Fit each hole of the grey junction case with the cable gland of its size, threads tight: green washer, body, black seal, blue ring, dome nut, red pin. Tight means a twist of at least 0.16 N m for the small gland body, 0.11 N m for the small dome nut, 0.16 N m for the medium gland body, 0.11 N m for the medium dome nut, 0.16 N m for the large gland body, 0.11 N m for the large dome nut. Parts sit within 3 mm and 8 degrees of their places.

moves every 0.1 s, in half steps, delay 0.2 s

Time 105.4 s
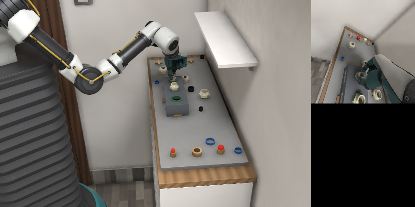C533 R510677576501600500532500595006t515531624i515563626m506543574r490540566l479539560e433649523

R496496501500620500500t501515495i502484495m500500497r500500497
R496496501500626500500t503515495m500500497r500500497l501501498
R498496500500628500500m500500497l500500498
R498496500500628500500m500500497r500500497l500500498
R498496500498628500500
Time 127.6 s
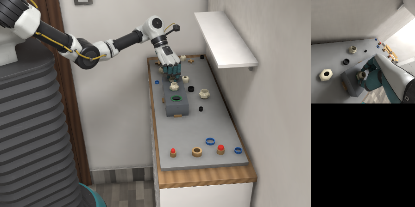C533 R510681575501600500555499417013t510527624i515566626m507545562r490543556l478542551e425641557

hold
hold
hold
R498496500t502500500m500499504r500499502l500499501
R498492500t503501500m500498507r500498506l501498505
R500474500500496500500t504501500m500498507r500499504l500498504
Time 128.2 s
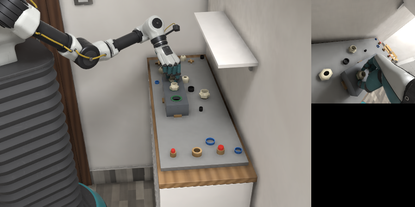C533 R509681576500600500555500416019t510523624i515569626m507545562r490543556l478542551e425641558

R503456497500492500500t503496500i500505499m499500506r500497504l501498506
R513452493500480500500t502495500i500506499m499501505r500498504
R522462489500468500500m500500502l501500504
R528472487500460500500m500500502l500500502
R529478485500458498500r500500502l500500501
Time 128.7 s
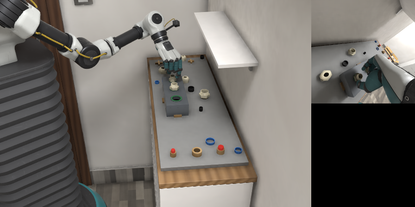C533 R510675575500600500560500420023t515520624i515573625m506543572r490539562l479539557e426641557

R528480487500456498500
R529478485500456500500r500501501
R530478487500456500500r500501501
R529480485500458500500
R528486487501458498500
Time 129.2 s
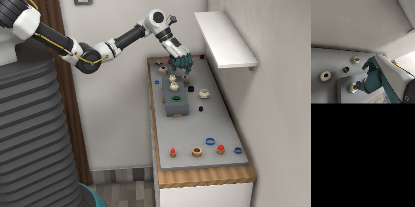C533 R518670572500600500584500445025t515519624i515575625m506543574r490540565l479539559e428644551

R530490487501458498500
R530500487500456500500
R530506487500456500500
R530514487500456500500
R529518485500458498500
